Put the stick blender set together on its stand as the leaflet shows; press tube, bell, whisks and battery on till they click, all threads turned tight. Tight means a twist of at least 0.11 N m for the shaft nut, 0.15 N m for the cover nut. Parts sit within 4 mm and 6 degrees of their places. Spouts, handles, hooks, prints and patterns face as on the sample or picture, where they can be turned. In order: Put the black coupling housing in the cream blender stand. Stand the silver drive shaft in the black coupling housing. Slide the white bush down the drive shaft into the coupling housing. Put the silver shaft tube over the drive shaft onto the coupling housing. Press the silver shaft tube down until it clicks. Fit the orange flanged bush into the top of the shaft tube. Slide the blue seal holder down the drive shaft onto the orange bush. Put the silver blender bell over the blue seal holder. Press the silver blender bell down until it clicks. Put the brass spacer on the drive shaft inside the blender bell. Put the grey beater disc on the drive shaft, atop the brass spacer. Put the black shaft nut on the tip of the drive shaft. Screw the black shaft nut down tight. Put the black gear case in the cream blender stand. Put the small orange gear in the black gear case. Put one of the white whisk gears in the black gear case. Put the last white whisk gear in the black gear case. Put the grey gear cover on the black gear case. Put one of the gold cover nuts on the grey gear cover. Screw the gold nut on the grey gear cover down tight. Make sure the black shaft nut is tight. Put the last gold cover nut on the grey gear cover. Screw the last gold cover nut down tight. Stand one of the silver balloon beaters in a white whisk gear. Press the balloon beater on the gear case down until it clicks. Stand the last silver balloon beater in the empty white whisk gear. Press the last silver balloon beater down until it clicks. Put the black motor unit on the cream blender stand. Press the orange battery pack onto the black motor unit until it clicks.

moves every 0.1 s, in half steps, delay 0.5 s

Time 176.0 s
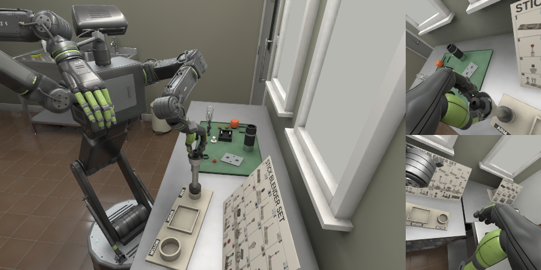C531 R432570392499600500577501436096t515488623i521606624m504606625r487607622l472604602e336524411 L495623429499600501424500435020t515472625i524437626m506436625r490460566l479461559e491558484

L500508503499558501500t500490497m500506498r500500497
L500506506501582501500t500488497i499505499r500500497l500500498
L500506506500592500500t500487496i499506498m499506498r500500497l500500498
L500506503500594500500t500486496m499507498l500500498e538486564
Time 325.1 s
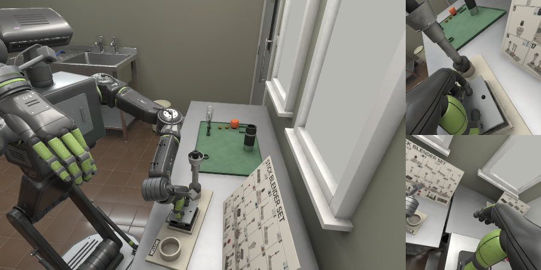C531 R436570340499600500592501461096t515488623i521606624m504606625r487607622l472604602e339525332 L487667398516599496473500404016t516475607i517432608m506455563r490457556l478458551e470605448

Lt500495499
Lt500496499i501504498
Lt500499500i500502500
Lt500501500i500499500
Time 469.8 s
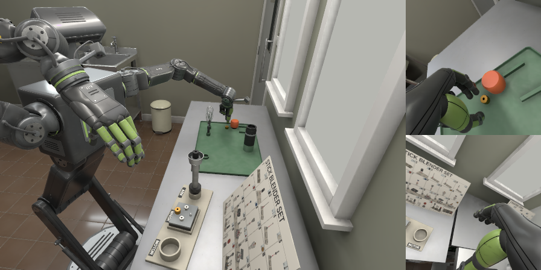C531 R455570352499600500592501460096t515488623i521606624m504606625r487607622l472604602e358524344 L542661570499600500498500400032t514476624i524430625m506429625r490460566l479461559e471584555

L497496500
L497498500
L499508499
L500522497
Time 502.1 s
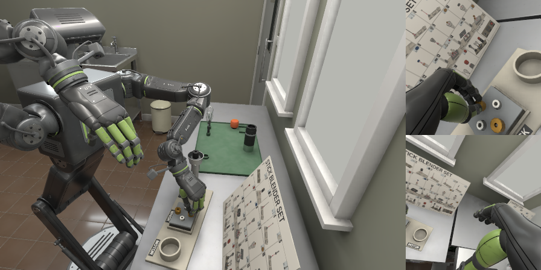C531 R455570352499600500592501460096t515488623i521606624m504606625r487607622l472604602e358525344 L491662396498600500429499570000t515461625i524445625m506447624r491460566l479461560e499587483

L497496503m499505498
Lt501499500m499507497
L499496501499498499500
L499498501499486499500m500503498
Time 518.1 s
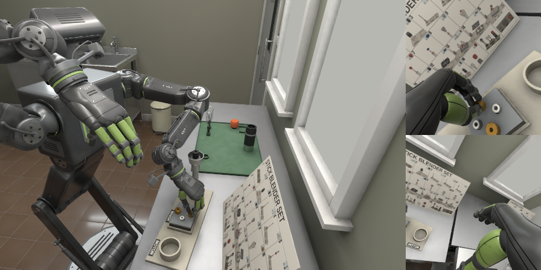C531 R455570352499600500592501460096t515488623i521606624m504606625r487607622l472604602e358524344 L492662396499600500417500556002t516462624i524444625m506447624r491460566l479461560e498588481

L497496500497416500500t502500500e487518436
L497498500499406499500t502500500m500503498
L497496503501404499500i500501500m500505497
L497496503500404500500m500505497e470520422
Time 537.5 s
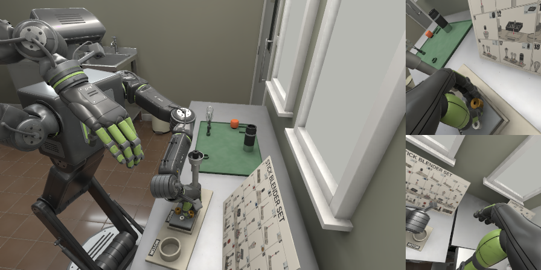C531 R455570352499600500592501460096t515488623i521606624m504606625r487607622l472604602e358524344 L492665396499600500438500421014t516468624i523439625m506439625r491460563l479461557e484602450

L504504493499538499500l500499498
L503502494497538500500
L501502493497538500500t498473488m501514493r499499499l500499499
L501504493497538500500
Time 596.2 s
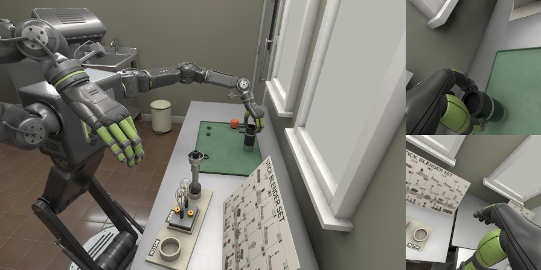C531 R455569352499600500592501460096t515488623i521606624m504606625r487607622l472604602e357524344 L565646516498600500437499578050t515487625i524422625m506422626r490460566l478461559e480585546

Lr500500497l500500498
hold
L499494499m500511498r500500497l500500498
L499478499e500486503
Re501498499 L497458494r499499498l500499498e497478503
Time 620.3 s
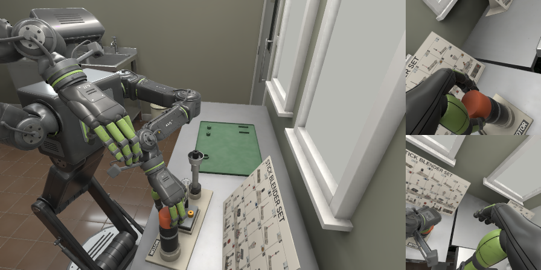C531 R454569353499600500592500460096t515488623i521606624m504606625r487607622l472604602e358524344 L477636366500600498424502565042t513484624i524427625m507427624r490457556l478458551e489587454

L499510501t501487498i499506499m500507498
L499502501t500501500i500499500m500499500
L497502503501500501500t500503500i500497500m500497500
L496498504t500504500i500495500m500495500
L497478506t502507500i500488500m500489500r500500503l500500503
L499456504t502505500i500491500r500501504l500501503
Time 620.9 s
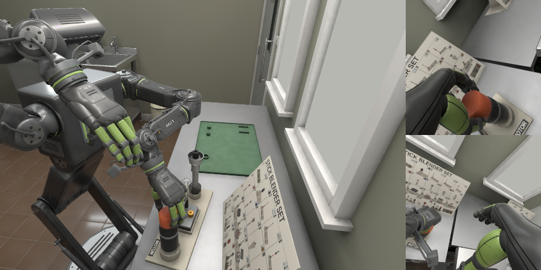C531 R455570352499600500592501460096t515488623i521606624m504606625r487607622l472604602e358524344 L477635365500600499424500565043t513485624i524427625m506427624r490457556l478458551e489586454

L500442503t502502500m500495500r500502507l501502506
L499436504t501503501i499495501m500495501r500501504l500501503e499452501
L493436516t501508501i499490501m500491501r500499504e501442510
L485442533r500500502l500500502e504436521
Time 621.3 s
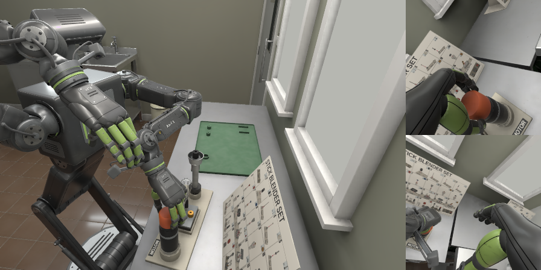C531 R455570352499600500592501460096t515488623i521606624m504606625r487607622l472604602e358524344 L476634366499600500424499565054t513490624i524421625m507421624r490457556l478459551e489586454

L472452559r500500502e511448537
L464460582e517464548
L462466586r500501501l500500502e517476548
L465470578r500501501e513480541
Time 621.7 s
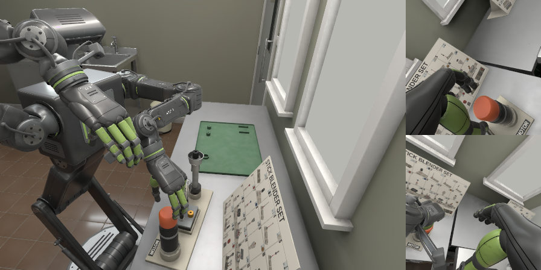C531 R455570352499600500592501460096t515488623i521606624m504606625r487607622l472604602e358524344 L476621367499600500424499565070t515496625i524410626m507411625r490459563l478460556e489576454

L473474558r500501501
L482478538l501501501
L490488518
hold
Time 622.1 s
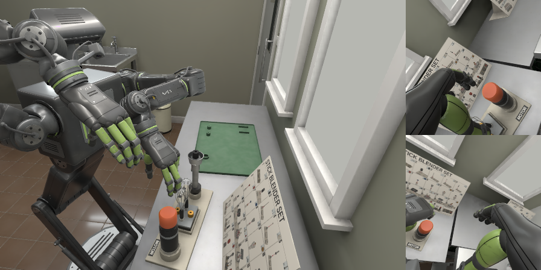C531 R455569352499600500592501460096t515488623i521606624m504606625r487607622l472604602e358524344 L469612382500600500424500565080t515501625i523406626m507406625r490459565l478460558e492567464

hold
hold
hold
hold
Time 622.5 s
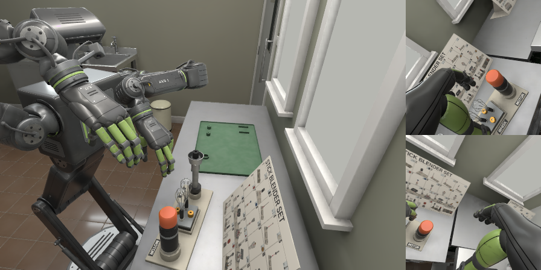C531 R455570352499600500592501460096t515488623i521606624m504606625r487607622l472604602e358524344 L465608391500600500424500565080t515501625i523406626m507406625r490460566l479461560e493564469

hold
hold
hold
hold
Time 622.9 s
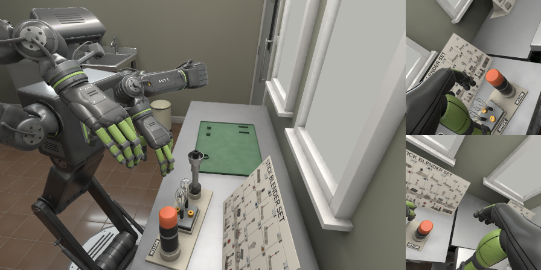C531 R455570352499600500592501460096t515488623i521606624m504606625r487607622l472604602e358524344 L466608391499600500424499565080t515501625i523406626m507406625r490460566l479461560e493564469

hold
hold
hold
hold
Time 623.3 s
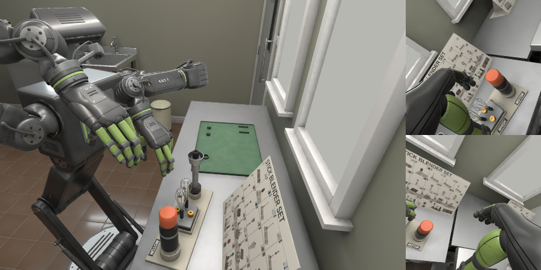C531 R455570352499600500592501460096t515488623i521606624m504606625r487607622l472604602e358524344 L465608390499600500424499565080t515501625i523406626m507406625r490460566l479461560e493564469

done
